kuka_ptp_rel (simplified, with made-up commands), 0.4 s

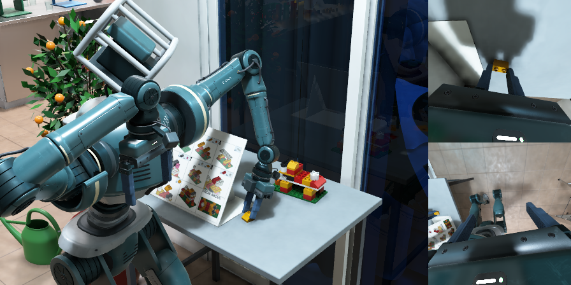R joints 130 54 -84 123 -48 107 -104, 279 -198 436, 0 0 -100, 1 -100 0, 110. L joints -17 108 -46 118 117 -31 59, 174 404 26, -15 -33 -93, 91 -41 0, 31. Torso joints 379. Base. Camera 963 -962 988, -51 76 -41, 83 55 -3

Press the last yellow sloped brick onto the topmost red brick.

R: PTP_REL {A1 -0.01, A2 0.07, A3 0.00, A4 0.03, A5 -0.01, A6 0.00, A7 -0.03}
L: PTP_REL {A1 0.95, A2 1.18, A3 -0.77, A4 0.78, A5 1.09, A6 0.00, A7 -0.61}
L: GRIP(0.0)
